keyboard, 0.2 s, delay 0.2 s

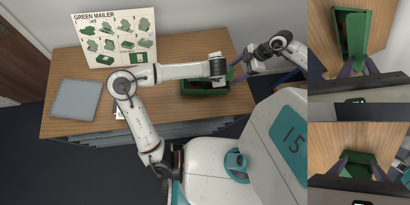R 368 734 433, -32 95 1, -3 0 -100, 89. L 268 650 401, 35 82 45, -15 -43 89, 47. Base. Camera 819, -5 93 36, 100 5 0

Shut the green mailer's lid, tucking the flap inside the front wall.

L> a1 f15 s5 i2 q1 z7
